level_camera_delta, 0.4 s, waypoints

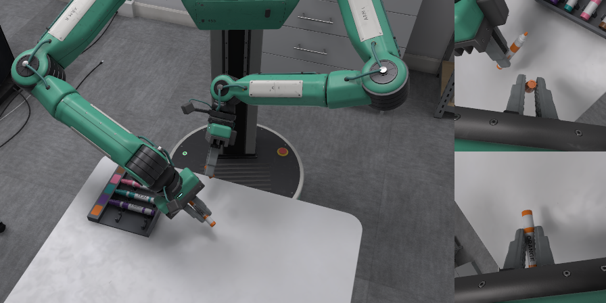R -56 956 652, 56 83 -4, -71 45 -54, 13. L -43 917 757, -22 72 -66, -14 65 75, 14. Base. Camera 1026, 0 74 67, 100 0 0

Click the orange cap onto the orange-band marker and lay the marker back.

R563494495529527499487 L500484477485533477486 B500500500
